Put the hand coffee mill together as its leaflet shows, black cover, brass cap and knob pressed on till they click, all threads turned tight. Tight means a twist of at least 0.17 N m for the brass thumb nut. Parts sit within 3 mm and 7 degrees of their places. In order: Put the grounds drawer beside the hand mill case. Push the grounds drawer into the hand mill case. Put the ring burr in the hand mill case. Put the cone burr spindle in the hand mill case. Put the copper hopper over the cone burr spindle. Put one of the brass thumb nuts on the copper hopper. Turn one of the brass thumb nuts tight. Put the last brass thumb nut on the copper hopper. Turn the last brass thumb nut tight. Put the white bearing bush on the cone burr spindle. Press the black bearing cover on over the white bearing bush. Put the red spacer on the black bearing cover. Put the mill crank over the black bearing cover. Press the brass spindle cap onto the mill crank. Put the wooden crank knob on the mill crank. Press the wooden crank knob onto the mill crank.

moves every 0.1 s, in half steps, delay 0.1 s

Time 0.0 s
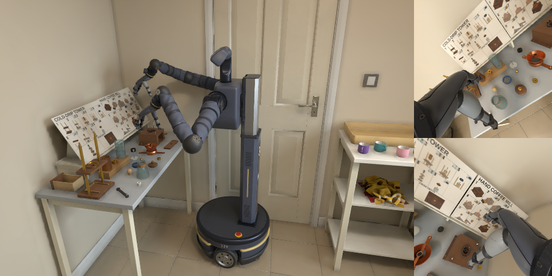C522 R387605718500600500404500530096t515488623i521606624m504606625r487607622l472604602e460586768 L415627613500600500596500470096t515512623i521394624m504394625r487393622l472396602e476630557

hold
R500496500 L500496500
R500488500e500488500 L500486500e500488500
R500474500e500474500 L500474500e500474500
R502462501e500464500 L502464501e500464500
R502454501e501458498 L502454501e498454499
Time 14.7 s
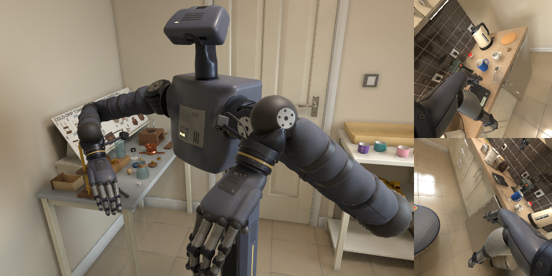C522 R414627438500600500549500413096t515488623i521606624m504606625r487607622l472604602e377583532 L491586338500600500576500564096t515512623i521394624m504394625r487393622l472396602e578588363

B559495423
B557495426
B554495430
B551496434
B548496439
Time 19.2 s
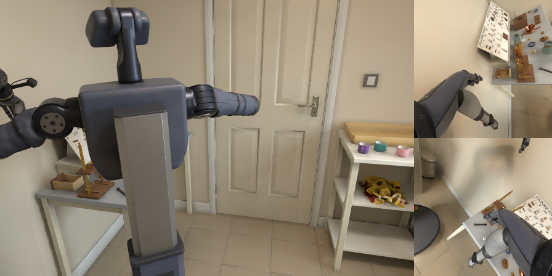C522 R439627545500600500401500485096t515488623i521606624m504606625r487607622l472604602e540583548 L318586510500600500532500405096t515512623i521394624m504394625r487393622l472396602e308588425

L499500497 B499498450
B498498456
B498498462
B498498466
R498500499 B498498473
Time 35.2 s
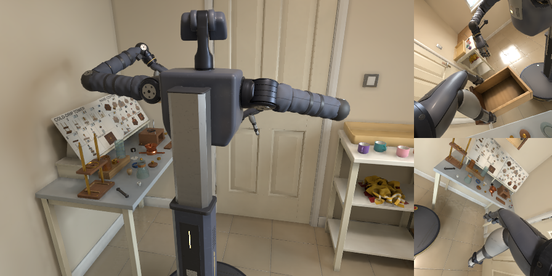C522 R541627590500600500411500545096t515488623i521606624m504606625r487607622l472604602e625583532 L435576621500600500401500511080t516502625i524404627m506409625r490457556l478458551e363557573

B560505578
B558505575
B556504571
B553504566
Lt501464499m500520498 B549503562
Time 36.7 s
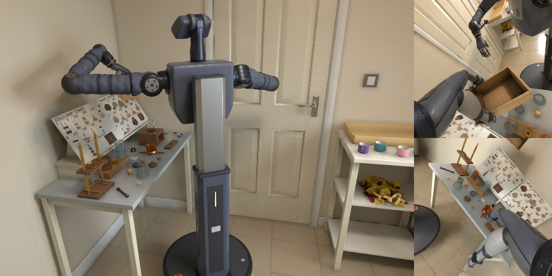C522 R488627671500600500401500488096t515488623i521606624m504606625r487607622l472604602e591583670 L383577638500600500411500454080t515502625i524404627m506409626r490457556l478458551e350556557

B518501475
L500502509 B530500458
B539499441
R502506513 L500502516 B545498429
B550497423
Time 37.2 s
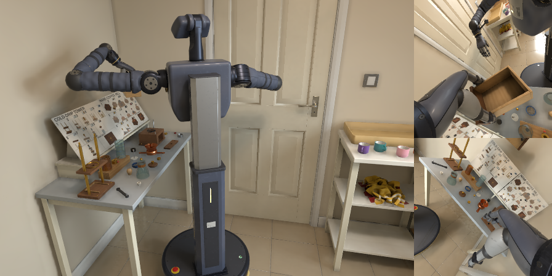C522 R494626682500600500400500497096t515488623i521606624m504606625r487607622l472604602e597583671 L386577659500600500407500462080t515502625i524404627m506409626r490457556l478458551e345556583

B553496419
R504498497 B553496420
B551496424
L502500501 B547496431
B540496440
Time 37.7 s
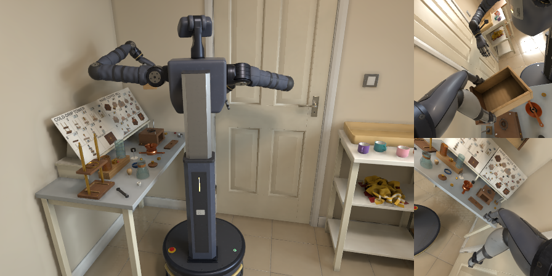C522 R518627704500600500403500524096t515488623i521606624m504606625r487607622l472604602e613583665 L407577712500600500401500489080t515502625i524405627m506409626r490457556l478458551e347555648

B531497454
L499496488 B522498470
L495496488 B511498486
R494498494
R493498496 L492498494
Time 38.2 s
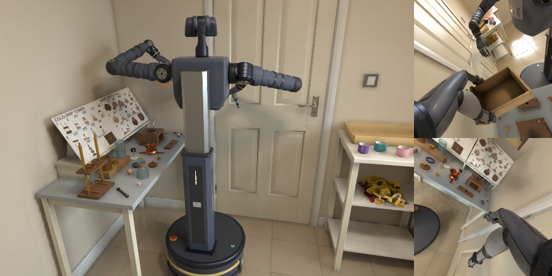C522 R533627713500600500408500539096t515488623i521606624m504606625r487607622l472604602e621583660 L426577737500600499400500504080t515502625i524405627m506409626r490457556l478458551e356555684

hold
hold
hold
R502500501
hold
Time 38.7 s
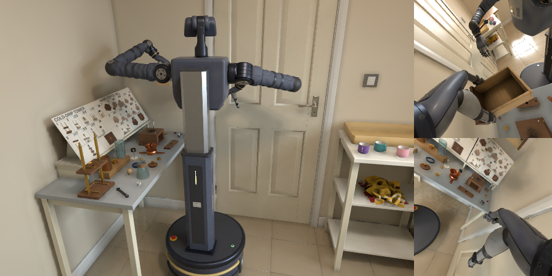C522 R532627713500600500408500539096t515488623i521606624m504606625r487607622l472604602e621583661 L425577737500600500400500504080t515502625i524405627m506409626r490457556l478458551e355556683

hold
hold
L499510490500510500500 B500500500
L496524482500522500500
L495546475503530499500
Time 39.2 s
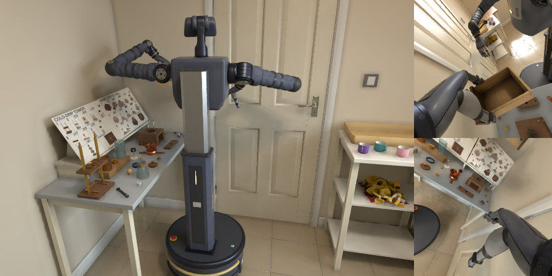C522 R532627713500600500408500539096t515488623i521606624m504606625r487607622l472604602e621583661 L424577735500600500400500507080t515502625i524405627m506409626r490457556l478458551e355557683

L494566469503536499500
L491576466501538498500
L491578466501538498500
L493578467503536499500
L495576468502536501500e505546487
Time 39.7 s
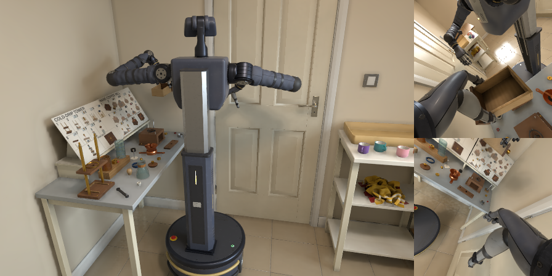C522 R532627713500600500408500539096t515488623i521606624m504606625r487607622l472604602e621583661 L422595728502600502408501538080t515502625i524405627m506409626r490457556l478458551e356573682

L495576468500538500500e503534486
L493576467501538498500e504534484
L494576469501538498500
L496576473503538499500e500506491
L500574479501536498500e500490504
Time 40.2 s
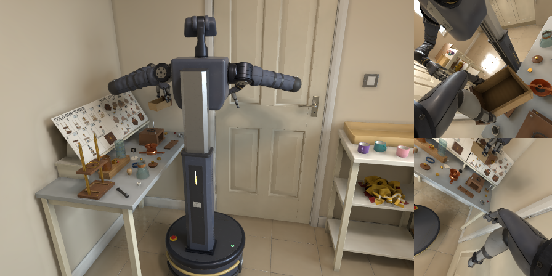C522 R532627713500600500408500539096t515488623i521606624m504606625r487607622l472604602e621583661 L421616719504600502427501568080t515502625i524405627m506409626r490457556l478458551e357585678

L506570485501536498500e503498515
L514568499501536498500e519538528
L523566512501536498500e533562540
L532562524501538498500e542564552
L538562532501538498500e547558560
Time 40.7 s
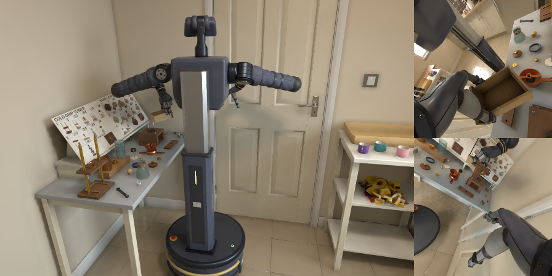C522 R532627713500600500408500539096t515488623i521606624m504606625r487607622l472604602e621583661 L423636717506600502455501589080t515502625i524405627m506409626r490457556l478458551e361591683

L539564532501538498500e550548559
L537566529501538498500e546534554
L528570524501536498500t502464499i500509501m499520497e542524548
L523578521501536498500e538518543
L520586518501536498500e539514541
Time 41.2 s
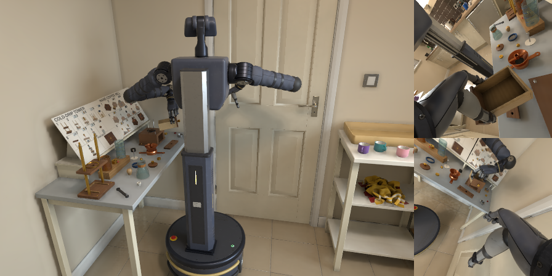C522 R532627713500600500408500539096t515488623i521606624m504606625r487607622l472604602e621583661 L433655725508600499489502599080t515502625i524405627m506409626r490457556l478458551e374603698

L517592516501532498500e542522532
L510588510501520498500
L505574503501510498500
L501542498
hold
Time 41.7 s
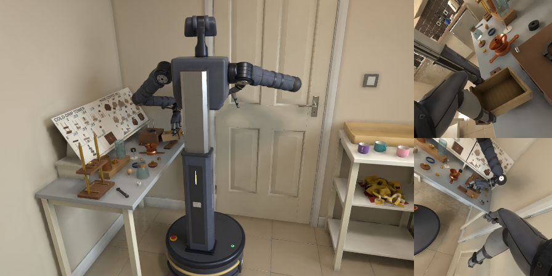C522 R532627713500600500408500539096t515488623i521606624m504606625r487607622l472604602e621583661 L437678728509599497513502599080t515501625i524404627m505409626r490457556l478458551e384609705

hold
hold
hold
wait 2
L497498501
L495498502
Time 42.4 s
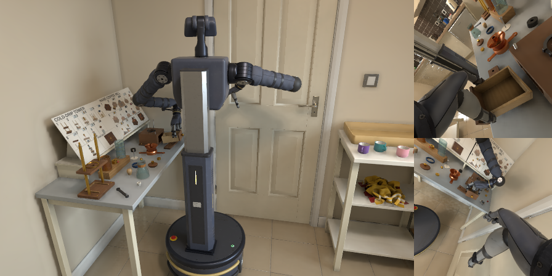C522 R532627713500600500408500539096t515488623i521606624m504606625r487607622l472604602e621583661 L437680728510599497513501599080t515501625i524404627m505409626r490457556l478458551e384610705

L492498502
L491498504
L491498504497500501500
L491498504
L492498502
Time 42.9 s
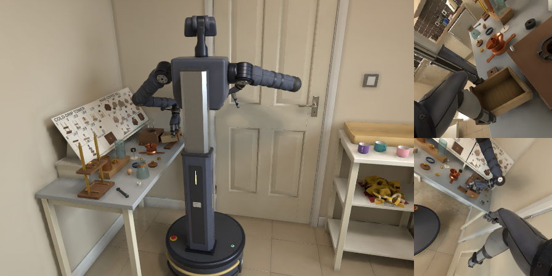C522 R532627713500600500408500539096t515488623i521606624m504606625r487607622l472604602e621583661 L435679729510599497513502599080t515501625i524404627m505409626r490457556l478458551e383609705

L490498501
L490498501
L494498503
L496496503
L500494504
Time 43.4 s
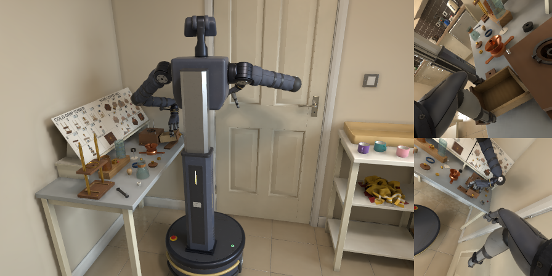C522 R532627713500600500408500539096t515488623i521606624m504606625r487607622l472604602e621583661 L432679730509599496513503599080t515501625i524404627m505409626r490457556l478458551e382609704

L502494505502500501500
L501500503502502505500
L499504497501506510500
L497508496501508510500t500464499m501520497
L497508496501508510500
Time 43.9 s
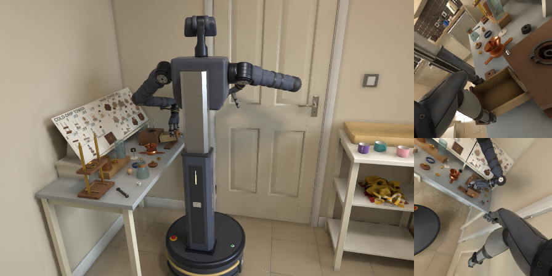C522 R532627713500600500408500539096t515488623i521606624m504606625r487607622l472604602e621583661 L432679730506600497515502599080t516501625i524404627m505409626r490457556l478458551e383609705

L496508495503508511500
L496508495503508511500e504496509
L496508495502506508500e504492514
L495506497502506508500e503492511
L493506496502506508500
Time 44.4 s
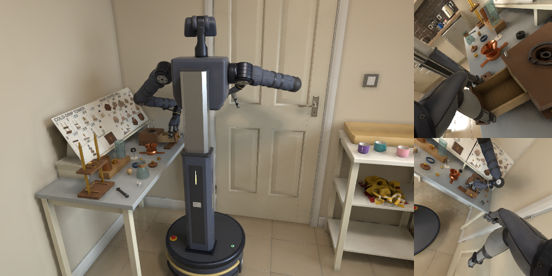C522 R532627713500600500408500539096t515488623i521606624m504606625r487607622l472604602e621583661 L431681729497600498521503598080t515501625i524404627m505409626r490457556l478458551e385609707

L492506498502506505500
L489504499
L489502499501502503500
L488502501
L490500501
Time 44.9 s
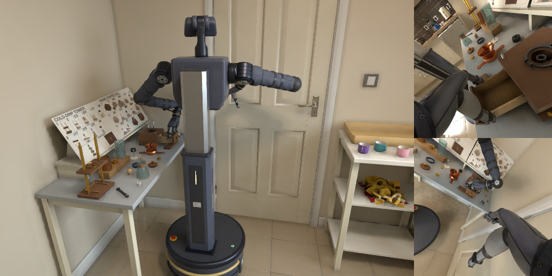C522 R532627713500600500408500539096t515488623i521606624m504606625r487607622l472604602e621583661 L428683728492600499525502597080t515501625i524404627m506409626r490457556l478458551e385608708

L489500503
L489500503
L489500503
L489498503
L487498502
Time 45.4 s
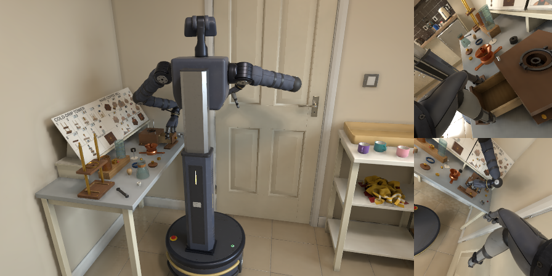C522 R532627713500600500408500539096t515488623i521606624m504606625r487607622l472604602e621583661 L425683729492600499525503597080t515501625i524404627m506409626r490457556l478458551e384607707

L487500502
L489500503
L489500503
L489500503
L489500503
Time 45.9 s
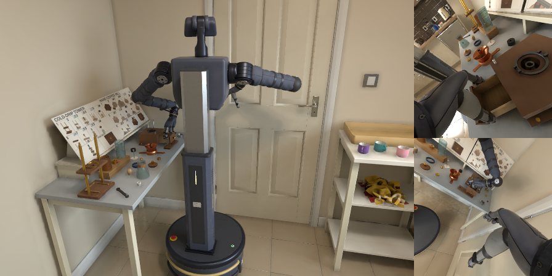C522 R532627713500600500408500539096t515488623i521606624m504606625r487607622l472604602e621583661 L422683730492600499525503597080t515501625i524404627m506409626r490457556l478458551e382606707

L489498503
L489498503
L489500503
L489500503
L489500503
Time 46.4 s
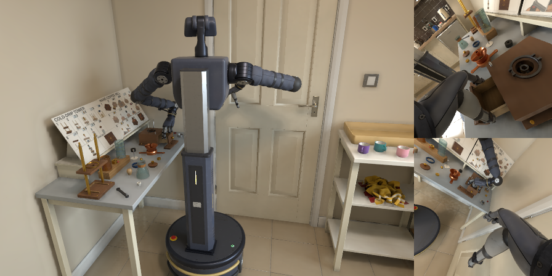C522 R532627713500600500408500539096t515488623i521606624m504606625r487607622l472604602e621583661 L419683731492600499525503597080t515501625i524404627m506409626r490457556l478458551e381605706

L489500503t502464499i499509502
L490500501
hold
hold
L500498500
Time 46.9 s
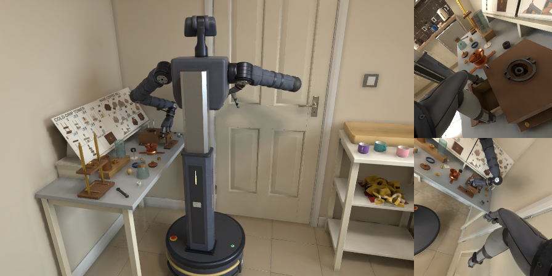C522 R532627713500600500408500539096t515488623i521606624m504606625r487607622l472604602e621583661 L416683731492600500525503597079t515501625i524405627m506408626r490457556l478458551e380604706

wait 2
L500500500t502468499i499508501m500519497
Lt501486501i500504500m500509499
Lt500501500i500499500m500500501
Lt499503500i500498500m500499500
Lt499503500m500498500
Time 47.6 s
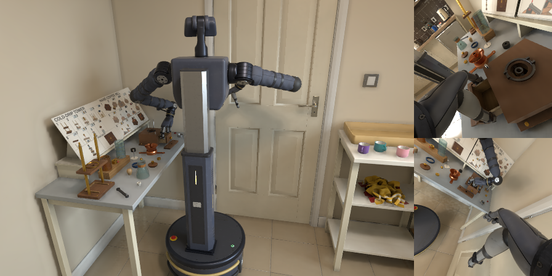C522 R532627713500600500408500539096t515488623i521606624m504606625r487607622l472604602e621583661 L416683731492600500525502597082t516502625i524403627m506406626r490457556l478458551e380604706

Lt500503500m500497500
Lt500506498i500497499m500488499r500501502l500501501
Lt500506498i500494498r500502506l501502505
Li500493498r500502504l501503505
Lt500503499r500503504l501502505
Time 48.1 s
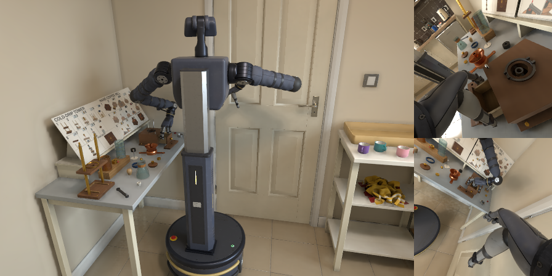C522 R532627713500600500408500539096t515488623i521606624m504606625r487607622l472604602e621583661 L416683731492600500525503597096t515510624i523399626m506395625r490458559l478460554e380604706

Li500497499r500502504l500500503
Ll500500503
Lt500501500
Lr500500502
hold
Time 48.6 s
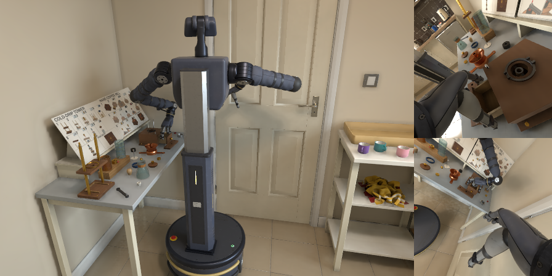C522 R532627713500600500408500539096t515488623i521606624m504606625r487607622l472604602e621583661 L416683731492600500525503597096t515512623i523397625m506394625r490461564l478461559e380604706

Lr500499501l500500501
Lr500499501
L500474500501492498500
L501438498499482497500
L510426494499472497500
L525436486501466498500
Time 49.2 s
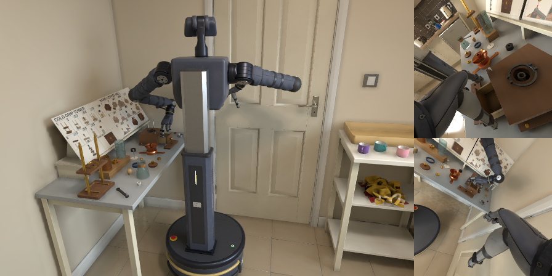C522 R532627713500600500408500539096t515488623i521606624m504606625r487607622l472604602e621583661 L417677731493600499519502598096t515512623i523397625m506394625r490460566l478461560e377602705

L541456479501464498500
L550474475499462497500
L556488471499462497500
L557496470502462496500
L557504470502462496500
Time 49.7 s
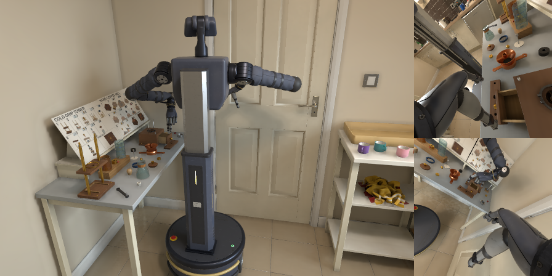C522 R532627713500600500408500539096t515488623i521606624m504606625r487607622l472604602e621583661 L428666726495600498485501599096t515512623i523397625m506394625r490460566l478461560e374600702

L554510472502462496500
L548520474500464496500e496508486
L541530479502464496500
L529550484504462497500
L517568489502462496500
